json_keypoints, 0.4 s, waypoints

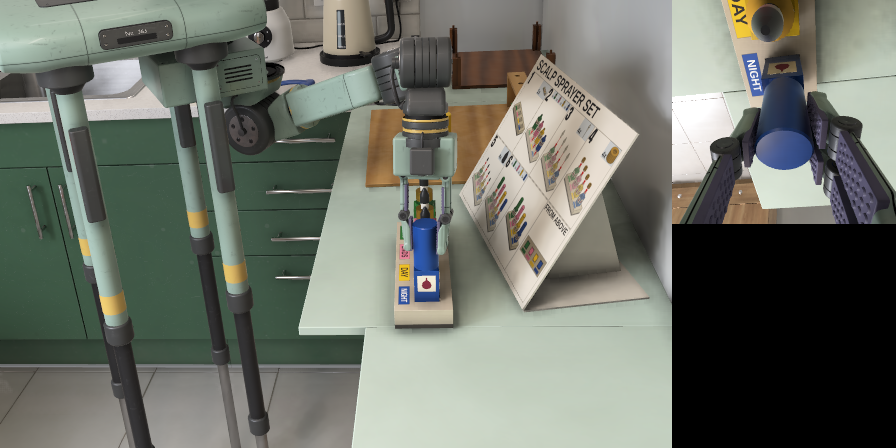R 264 -634 1029, -12 -17 -98, 81 -58 0, 34. Base. Camera -245 -1577 1585, 33 83 -44, 91 -40 -7
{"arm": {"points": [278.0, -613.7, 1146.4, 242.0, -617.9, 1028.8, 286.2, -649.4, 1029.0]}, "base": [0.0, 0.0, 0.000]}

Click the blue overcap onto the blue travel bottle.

{"arm": {"points": [277.7, -614.7, 1152.0, 255.2, -628.0, 1034.5, 271.4, -639.7, 1034.4]}, "base": [0.0, 0.1, 0.000]}
